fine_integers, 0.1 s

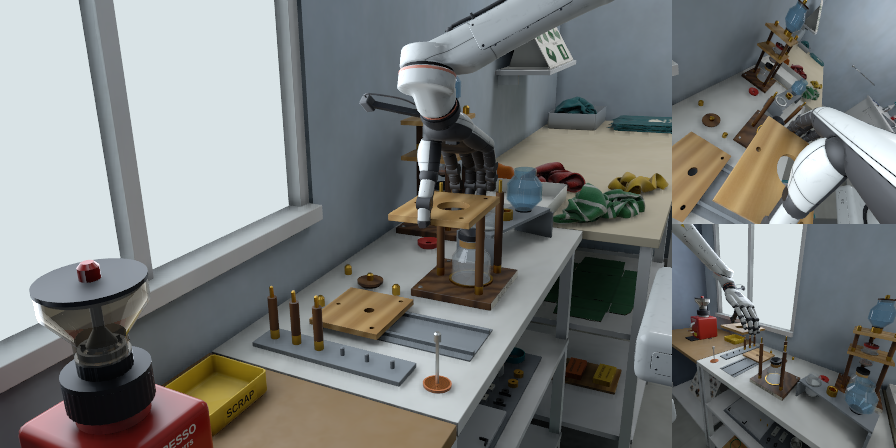R 535 42 249, 0 0 -100, 0 -100 0, 136, tips 22 -30 168, 30 157 172, 6 156 174, -17 155 170, -39 147 145. Base. Camera 121 1099 593, 50 -81 -31, -86 -51 -5
53527,4163,24936,31406,44,47,13630,2169,-3027,16753,3010,15672,17247,622,15605,17383,-1738,15547,16960,-3948,14704,14519,0,0,0

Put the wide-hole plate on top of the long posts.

54155,3,27595,31364,30,7,13630,1760,-1729,17092,2983,13718,17824,676,14843,17552,-1737,14800,17158,-3938,14709,14515,-1,1,1
